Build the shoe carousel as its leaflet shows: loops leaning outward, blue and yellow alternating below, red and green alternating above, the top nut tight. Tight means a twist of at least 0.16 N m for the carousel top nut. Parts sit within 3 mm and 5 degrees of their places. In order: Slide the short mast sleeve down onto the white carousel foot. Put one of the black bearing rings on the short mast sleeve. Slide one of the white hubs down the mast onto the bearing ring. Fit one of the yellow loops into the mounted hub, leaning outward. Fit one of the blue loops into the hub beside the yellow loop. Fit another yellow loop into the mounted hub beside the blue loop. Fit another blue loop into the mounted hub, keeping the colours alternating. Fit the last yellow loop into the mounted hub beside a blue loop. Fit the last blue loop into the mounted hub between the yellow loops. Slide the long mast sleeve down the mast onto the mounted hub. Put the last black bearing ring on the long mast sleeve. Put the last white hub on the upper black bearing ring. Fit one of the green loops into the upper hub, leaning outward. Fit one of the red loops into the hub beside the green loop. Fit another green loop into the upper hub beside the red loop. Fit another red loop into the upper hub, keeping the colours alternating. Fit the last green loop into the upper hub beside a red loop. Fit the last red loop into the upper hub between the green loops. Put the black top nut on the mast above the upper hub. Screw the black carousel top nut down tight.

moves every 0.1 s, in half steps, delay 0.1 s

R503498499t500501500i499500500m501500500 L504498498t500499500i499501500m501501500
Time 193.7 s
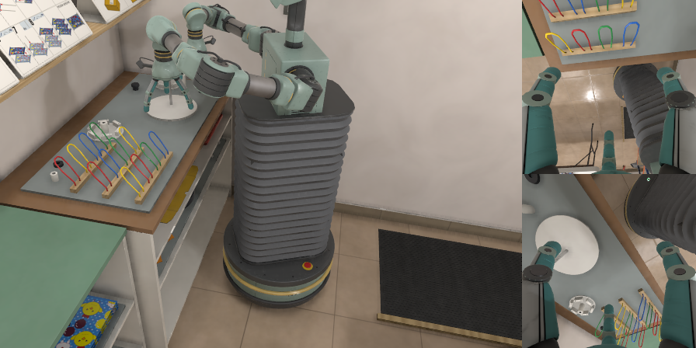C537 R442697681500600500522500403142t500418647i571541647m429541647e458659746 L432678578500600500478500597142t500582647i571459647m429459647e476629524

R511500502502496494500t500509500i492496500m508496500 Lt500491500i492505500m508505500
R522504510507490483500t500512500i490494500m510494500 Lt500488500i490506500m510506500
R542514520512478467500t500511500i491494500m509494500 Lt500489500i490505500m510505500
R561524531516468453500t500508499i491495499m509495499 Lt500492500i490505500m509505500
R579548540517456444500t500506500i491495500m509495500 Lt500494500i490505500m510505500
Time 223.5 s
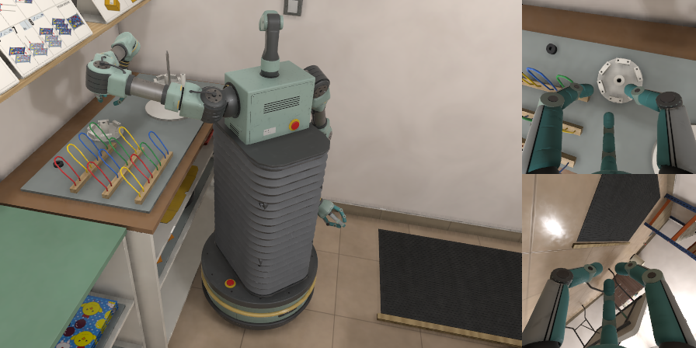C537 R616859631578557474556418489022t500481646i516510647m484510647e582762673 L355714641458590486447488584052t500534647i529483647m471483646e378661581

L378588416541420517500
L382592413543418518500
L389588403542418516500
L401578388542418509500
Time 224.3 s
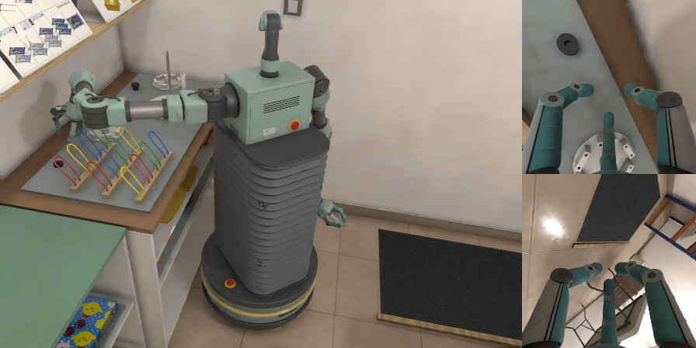C537 R615859631578557474556418489022t500481646i516510647m484510647e582762673 L323739605464593490407464501052t500534647i529483647m471483646e381680551

L486504357524450478500
L492500385518462480500
L497498421512474486500
hold
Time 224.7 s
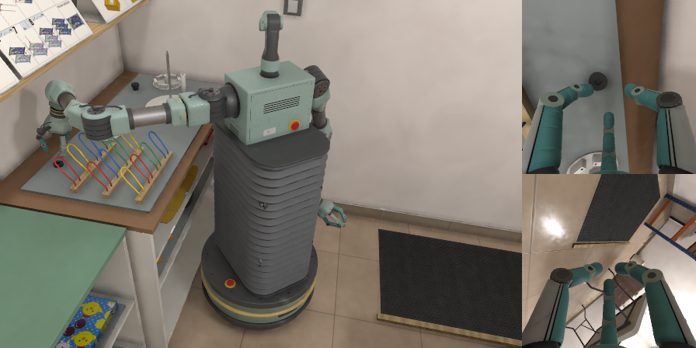C537 R616859631578557474556418489022t500481646i516510647m484510647e582762673 L321740586477597494406476476052t500534647i529483647m471483646e385681541

L501498479
hold
hold
hold
hold
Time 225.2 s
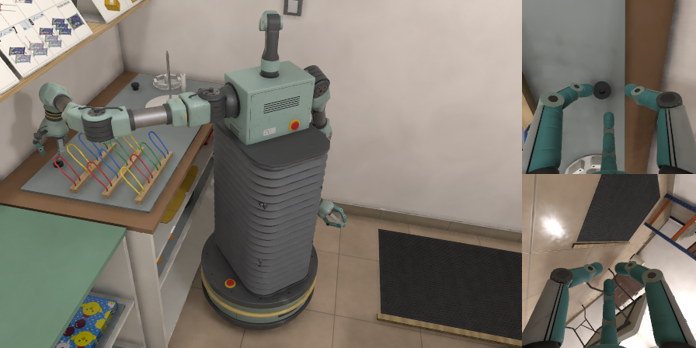C537 R615859631578557474556418489022t500481646i516510647m484510647e582762673 L320740583479598494406478473052t500534647i529483647m471483646e385681540

hold
hold
hold
L503494502
L505494503
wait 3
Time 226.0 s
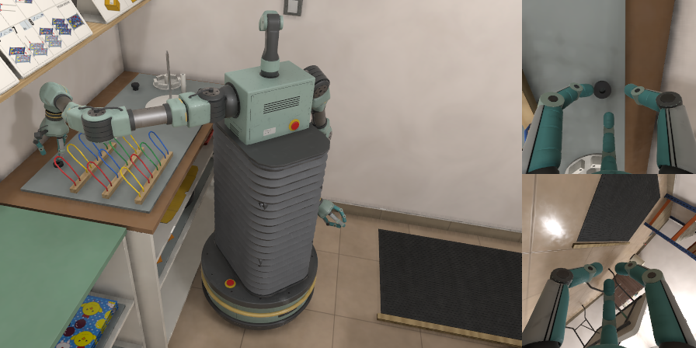C537 R615859631578557474556418489022t500481646i516510647m484510647e582762673 L321740584479598494406478473052t500534647i529483647m471483646e385681540

hold
L498510499
L497526498
L495538497
L493542496
L493540496
